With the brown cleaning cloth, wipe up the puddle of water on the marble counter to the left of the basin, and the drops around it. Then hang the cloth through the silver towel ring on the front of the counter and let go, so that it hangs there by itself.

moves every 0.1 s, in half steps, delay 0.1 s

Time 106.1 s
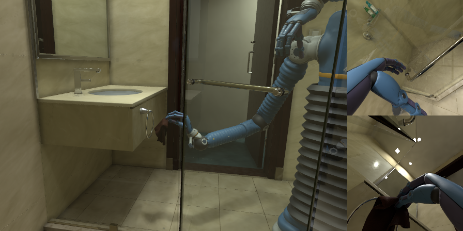C512 R492577582402482511518402498004t514526645i523545644m507545642r490542637e644591638 L599491464500600500581500559116t515527639i523389642m506389642r490388637e680438370

hold
hold
hold
hold
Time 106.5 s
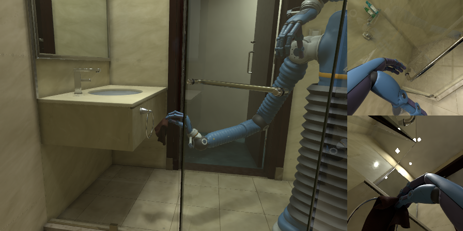C512 R492577582402482511518402498004t514526645i523545644m507545642r490542637e644591638 L599491464500600500581500559116t515527639i523389642m506389642r490388637e680438370

hold
hold
hold
hold
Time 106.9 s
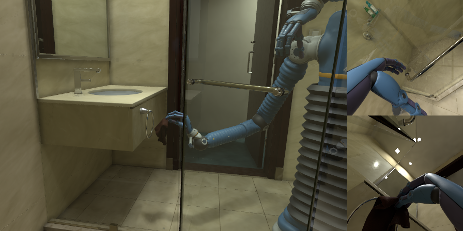C512 R492577582402482511518402498004t514526645i523545644m507545642r490542637e644591638 L599491464500600500581500559116t515527639i523389642m506389642r490388637e680438370

hold
hold
hold
R496494501502502502500
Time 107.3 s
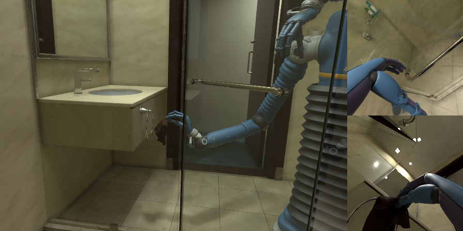C512 R492577582402482511518402498004t514526645i523545644m507545642r490542637e644591638 L599491464500600500581500559116t515527639i523389642m506389642r490388637e680438370

R487492504501502506500
R477490504501500508500
R471490505501500508500
R467490505501502506500
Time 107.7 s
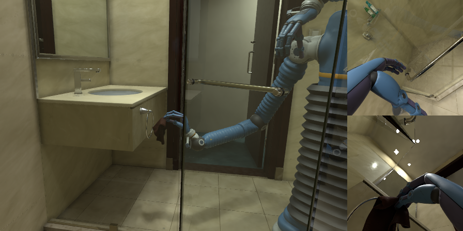C512 R487575583403477512523403497003t514527645i523545644m507545642r490542637e638590637 L599491464500600500581500559116t515527639i523389642m506389642r490388637e680438370

R467492505e466500482
R464492506500500502500e468498483
R466494507
R469494505
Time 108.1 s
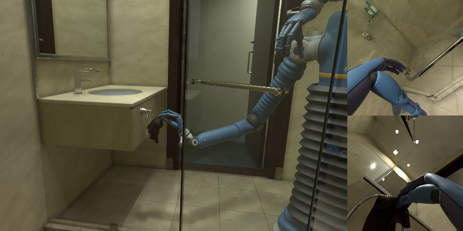C512 R480575584404475512524403497003t514527645i523545644m507546642r490542637e633590635 L599491464500600500581500559116t515527639i523389642m506389642r490388637e680438370

R475496504
R481494503
R485496504
hold
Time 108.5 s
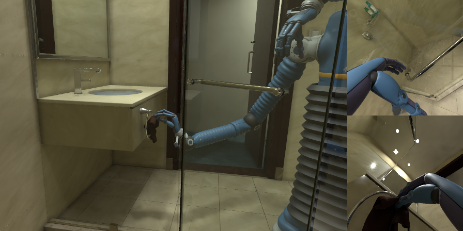C512 R474575585404476512524403497003t514527645i523545644m507546642r490542637e627588633 L599491464500600500581500559116t515527639i523389642m506389642r490388637e680438370

hold
hold
hold
hold
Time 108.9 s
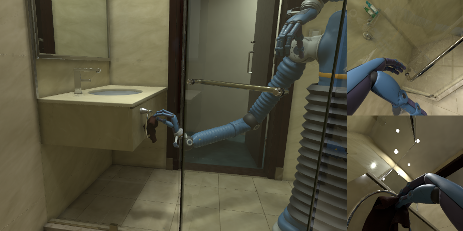C512 R474575585404476512524403497003t514527645i523545644m507546642r490542637e627588633 L599491464500600500581500559116t515527639i523389642m506389642r490388637e680438370

hold
hold
hold
hold
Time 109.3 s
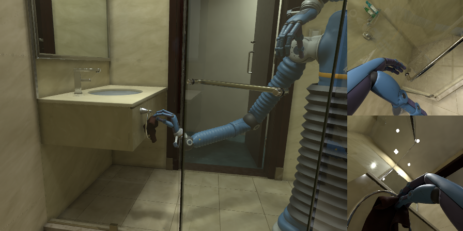C512 R474575585404476512524403497003t514527645i523545644m507546642r490542637e627588633 L599491464500600500581500559116t515527639i523389642m506389642r490388637e680438370

hold
hold
hold
hold
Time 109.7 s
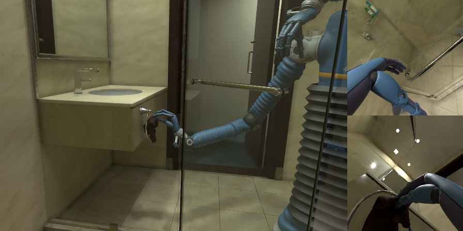C512 R474575585404476512524403497003t514527645i523545644m507546642r490542637e627588633 L599491464500600500581500559116t515527639i523389642m506389642r490388637e680438370

R494498499
R488500500
R484506501500500498500
R484512501501500496500
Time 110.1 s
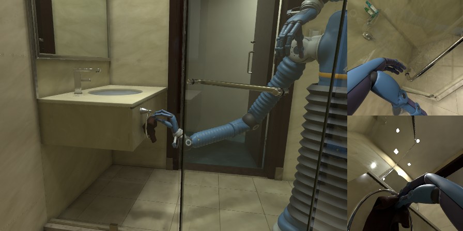C512 R472576585404476512524403497003t514527645i523545644m507546642r490542637e626588632 L599491464500600500581500559116t515527639i523389642m506389642r490388637e680438370

R486516502499500494500
R489520502498498489500
R492520501498498486500
R496518499499500482500e515510494
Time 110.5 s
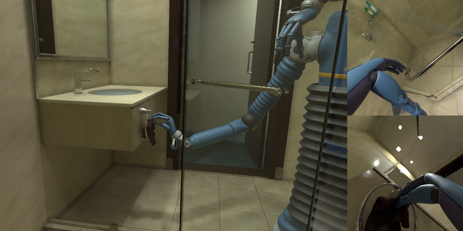C512 R469581585402482512518402498004t514527645i523545644m507545642r490542637e624588631 L599491464500600500581500559116t515527639i523389642m506389642r490388637e680438370

R498516500498500477500e521512493
R498516500498500477500i497487493
R498510502497500479500
R498510500497500483500
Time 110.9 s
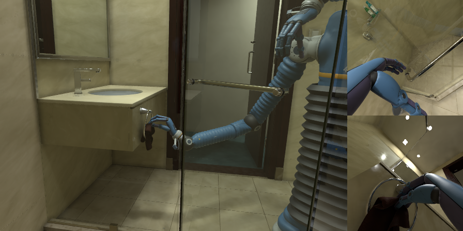C512 R467587585401499512501400500003t514526645i523544643m507545642r490542637e629590631 L599491464500600500581500559116t515527639i523389642m506389642r490388637e680438370

R500504500498500489500i496487494
hold
hold
hold
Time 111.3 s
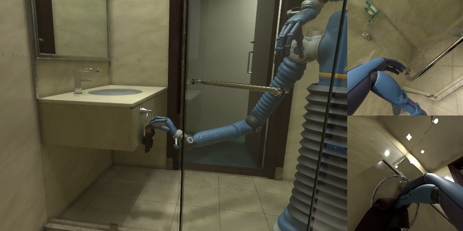C512 R467588586401504512496400501003t514526645i523544643m507545642r490542637e630591631 L599491464500600500581500559116t515527639i523389642m506389642r490388637e680438370

hold
hold
hold
R500494500
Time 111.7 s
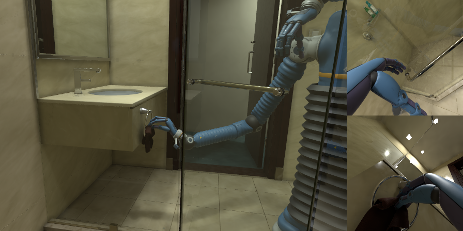C512 R467588586401504512496400501003t514526645i523544643m507545642r490542637e630591631 L599491464500600500581500559116t515527639i523389642m506389642r490388637e680438370

hold
R502494498
hold
hold
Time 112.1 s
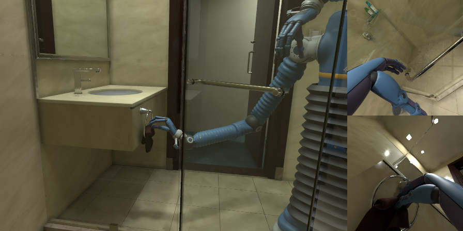C512 R467588585401504512496400501003t514526645i523544643m507545642r490542637e630591631 L599491464500600500581500559116t515527639i523389642m506389642r490388637e680438370

hold
hold
hold
hold
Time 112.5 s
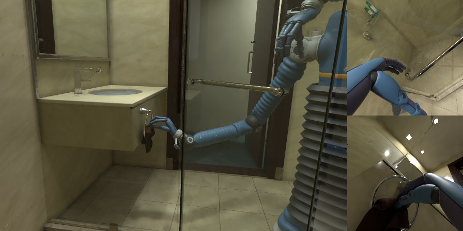C512 R467588585401504512496400501003t514526645i523544643m507545642r490542637e630591631 L599491464500600500581500559116t515527639i523389642m506389642r490388637e680438370

hold
hold
hold
hold
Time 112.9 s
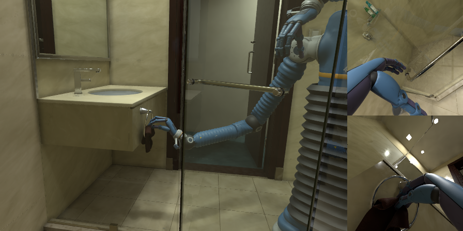C512 R467588585401504512496400501003t514526645i523544643m507545642r490542637e630591631 L599491464500600500581500559116t515527639i523389642m506389642r490388637e680438370

hold
hold
hold
R504488501501496506500
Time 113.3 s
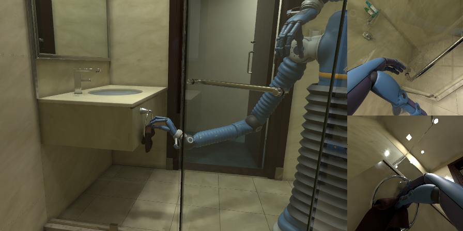C512 R467588585401504512496400501003t514526645i523544643m507545642r490542637e630591631 L599491464500600500581500559116t515527639i523389642m506389642r490388637e680438370

R506480501502494512500
R506476503501490518500
R508474501503486521500
R508472501502486523500
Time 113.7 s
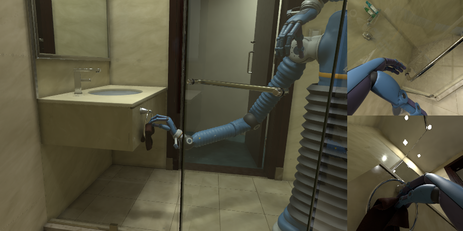C512 R468584585400494506506400500003t514526645i523544643m507545642r490542637e628588634 L599491464500600500581500559116t515527639i523389642m506389642r490388637e680438370

R510474502500486522500
R510476502498484522500
R510478502499484520500
R510480500499484518500m499494497
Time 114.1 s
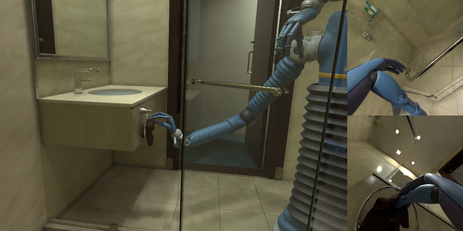C512 R470579585403477494523403502003t514527645i524544644m507546642r490542637e621582640 L599491464500600500581500559116t515527639i523389642m506389642r490388637e680438370

R510480500499486518500
R508484501499488516500e483494495
R506486501500492512500e487498494
R506490499499496506500
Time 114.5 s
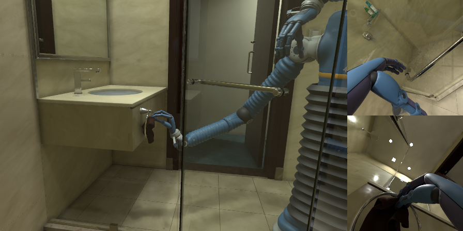C512 R472576585407467486533406504003t514527645i524544644m506546642r490542637e618580641 L599491464500600500581500559116t515527639i523389642m506389642r490388637e680438370

R504492499500498502500
R502496500
hold
hold
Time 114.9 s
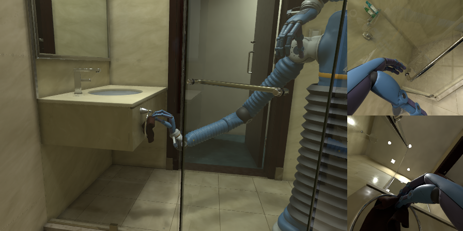C512 R472575585407465485534406505003t514527645i524544644m506546642r490542637e617579642 L599491464500600500581500559116t515527639i523389642m506389642r490388637e680438370

hold
R502502498
R502510498
R502516500
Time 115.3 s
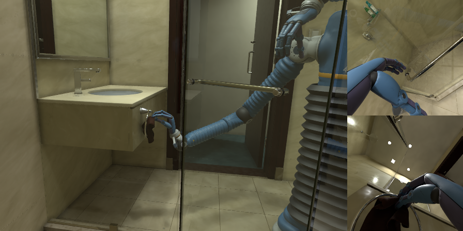C512 R472576585407466485534406505003t514527645i524544644m506546642r490542637e617579641 L599491464500600500581500559116t515527639i523389642m506389642r490388637e680439370

R500520500
R500520500
R502522500
R502520500
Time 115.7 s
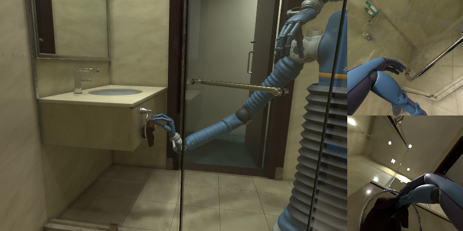C512 R472581585407465485534406505003t514527645i524544644m506546642r490542637e616580639 L599491464500600500581500559116t515527639i523389642m506389642r490388637e680439370

R500520500
R500516500
R502512498
R502504498
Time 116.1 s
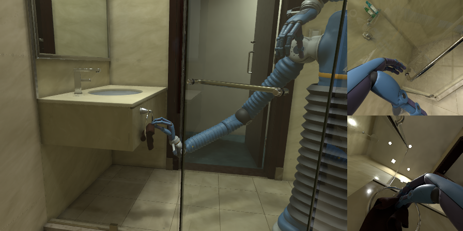C512 R472586585407465485534406505003t514527645i524544644m506546642r490542637e615581637 L599491464500600500581500559116t515527639i523389642m506389642r490388637e680439370

hold
R502496500
hold
hold
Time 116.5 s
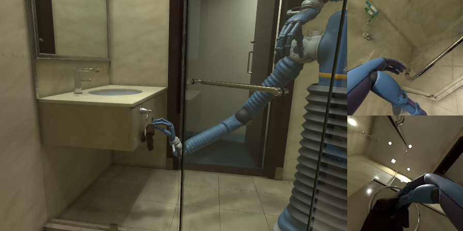C512 R472587585407465485534406505003t514527645i524544644m506546642r490542637e615581636 L599491464500600500581500559116t515527639i523389642m506389642r490388637e680438370

hold
hold
hold
hold
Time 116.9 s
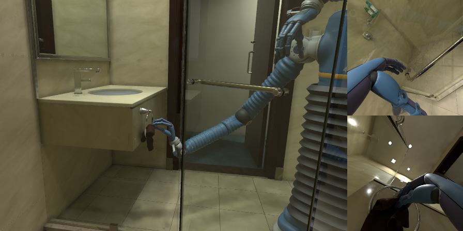C512 R472587585407466485534406505003t514527645i524544644m506546642r490542637e615581636 L599491464500600500581500559116t515527639i523389642m506389642r490388637e680439370

hold
R502498500501502494500
R500504500500506486500e518508499
R500506498501508480500
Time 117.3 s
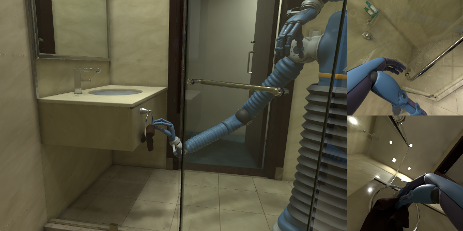C512 R471588585406469486531405504003t514527645i524544644m506546642r490542637e616581637 L599491464501600500581500559116t515527639i523389642m506389642r490388637e680439370

R500506498502508476500
R500502500502510474500
R500500500500512474500
R498498498500512474500
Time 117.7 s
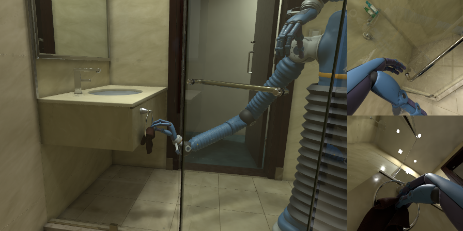C512 R471591585401486493514401502003t514527645i523544644m506546642r490542637e622583639 L599491464500600500581500559116t515527639i523389642m506389642r490388637e680438370

R498496498500512474500e535522487
R496494499500512476500
R496496499500512476500
R496494499500510476500
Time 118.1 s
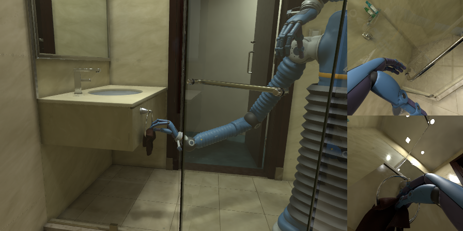C512 R469592585400508503493400502003t514527645i523544644m506545642r490542637e631588636 L599491464500600500581500559116t515527639i523389642m506389642r490388637e680439370

R498496500500510476500
R498496500501510480500
R498496500501508484500
hold
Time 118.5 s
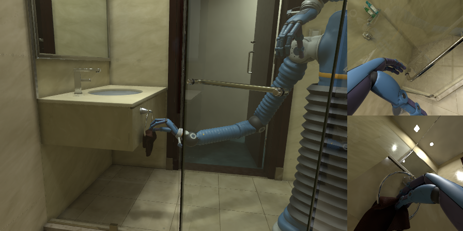C512 R468593586403523509477403502003t514527645i523544643m506545642r490542637e637593630 L599491464500600500581500559116t515527639i523389642m506389642r490388637e680438370

Re503508482
hold
hold
hold
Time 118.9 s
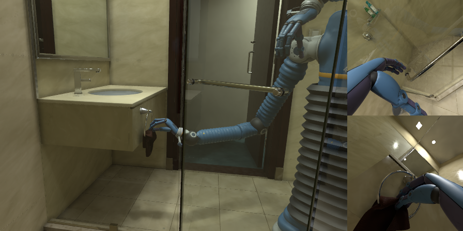C512 R468593586403524510476403503003t514527645i523544643m506545642r490542637e638594628 L599491464500600500581500559116t515527639i523389642m506389642r490388637e680438370

hold
hold
hold
hold
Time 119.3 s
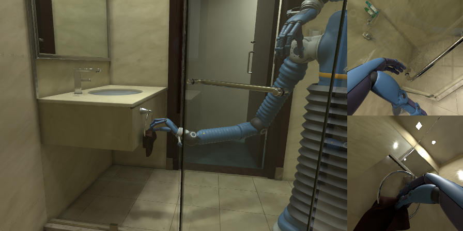C512 R468593586403524510476403503003t514527645i523544643m506545642r490542637e638594628 L599491464500600500581500559116t515527639i523389642m506389642r490388637e680438370

hold
hold
hold
hold
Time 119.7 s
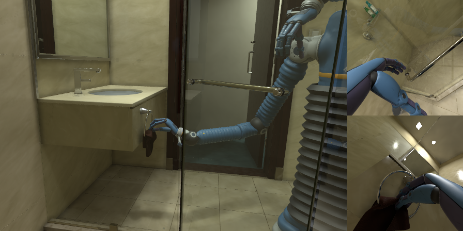C512 R468593586403524510476403503003t514527645i523544643m506545642r490542637e638594628 L599491464500600500581500559116t515527639i523389642m506389642r490388637e680438370

hold
R496492499499498492500
R492488501500496486500
R489484502499492482500
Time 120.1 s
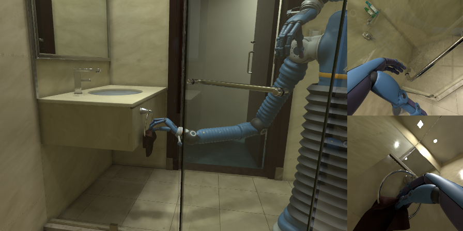C512 R468593586404527509473404502003t514527645i523544643m506545642r490542637e638594627 L599491464500600500581500559116t515527639i523389642m506389642r490388637e680438370

R487482504497490479500
R488484502498490475500e502510476
R489486502500492476500
R492490501500494476500
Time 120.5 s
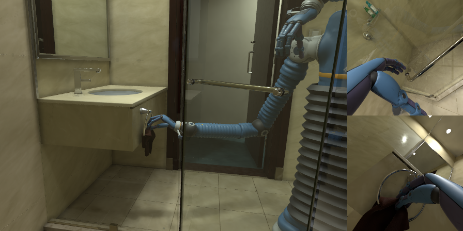C512 R465592586411545502455411501003t514527645i523544643m506545642r490542637e639596624 L599491464500600500581500559116t515527639i523389642m506389642r490388637e680438370

R492492501500496476500
R491496503500496476500
R494498501500496478500
R494498501501498482500
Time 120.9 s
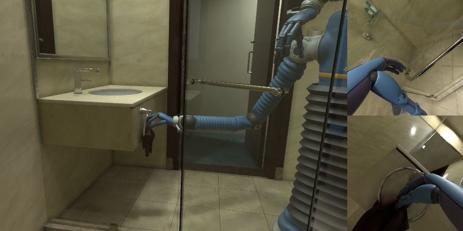C512 R463593586419559499441419500003t514527645i523544643m506545642r490542637e630585641 L599491465500600500581500559116t515527639i523389642m506389642r490388637e680438370

R496496499500498486500
R500496500500498490500
hold
hold
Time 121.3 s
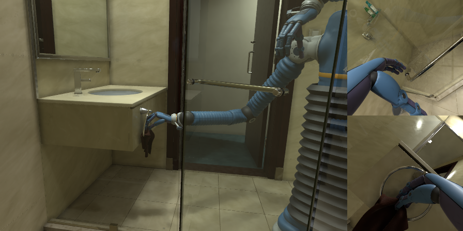C512 R462593586424565499435424499003t514527645i523544643m506545642r490542637e626579648 L599491464500600500581500559116t515527639i523389642m506389642r490388637e680438370

hold
hold
hold
hold
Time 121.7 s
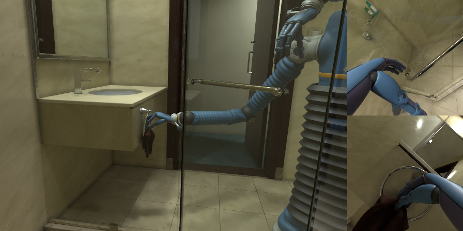C512 R463593586424565498435424499003t514527645i523544643m506545642r490542637e625579648 L599491464500600500581500559116t515527639i523389642m506389642r490388637e680438370

hold
hold
hold
hold
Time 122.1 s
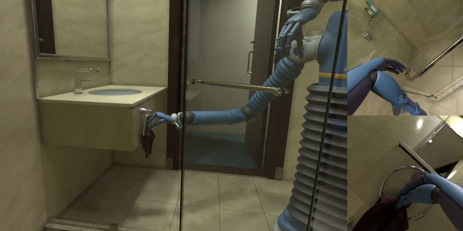C512 R463593586424565498435424499003t514527645i523544643m506545642r490542637e625579648 L599491464500600500581500559116t515527639i523389642m506389642r490388637e680438370

hold
hold
hold
hold
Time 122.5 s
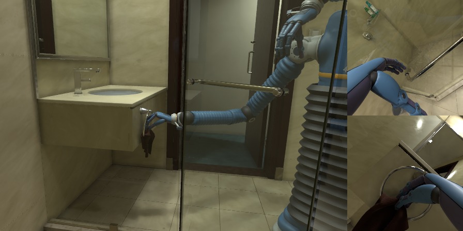C512 R463593586424565498435424499003t514527645i523544643m506545642r490542637e625579648 L599491464500600500581500559116t515527639i523389642m506389642r490388637e680438370

hold
R500496500501496504500
R500498500503490509500
R502500502502486512500
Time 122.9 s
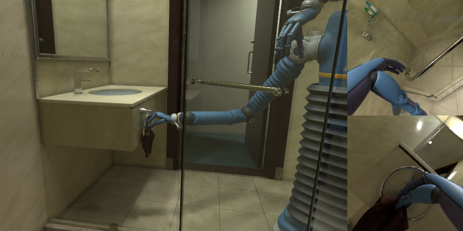C512 R462593586423563497437423497003t514527645i523544643m506545642r490542637e626579648 L599491464500600500581500559116t515527639i523389642m506389642r490388637e680438370

R502500502502482514500
R500500500502480514500
R498498502502480514500
R500500502502482514500
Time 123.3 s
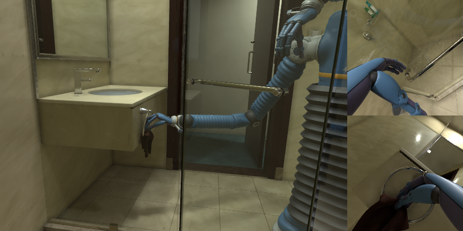C512 R462593586418556488446417488003t514527645i523544643m506545642r490542637e631585642 L599491464500600500581500559116t515527639i523389642m506389642r490388637e680438370

R500500502502484512500
R500498500502486511500
R500496500501490508500
R502498500
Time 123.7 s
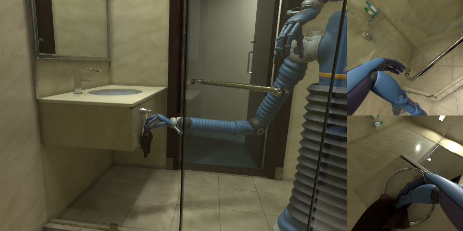C512 R461594586415549479455413481003t514527645i523544644m506545642r490542637e635594626 L599491464500600500581500559116t515527639i523389642m506389642r490388637e680438370

hold
hold
hold
hold
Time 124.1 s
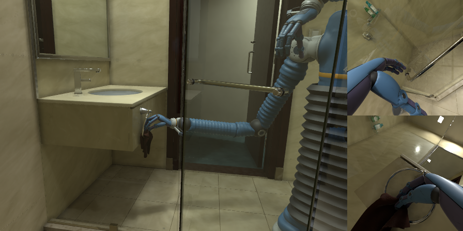C512 R461594586415548478456413481003t514527645i523544644m506545642r490542637e636596622 L599491464500600500581500559116t515527639i523389642m506389642r490388637e680438370

hold
hold
hold
R500498500
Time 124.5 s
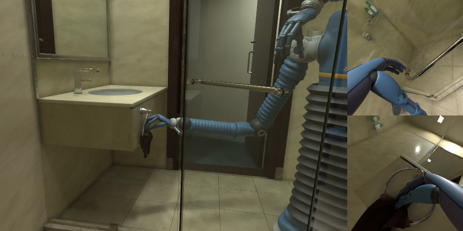C512 R461594586415548478456413481003t514527645i523544644m506545642r490542637e636596622 L599491464500600500581500559116t515527639i523389642m506389642r490388637e680438370

R498500502
R498502502
R498500502
R500500502
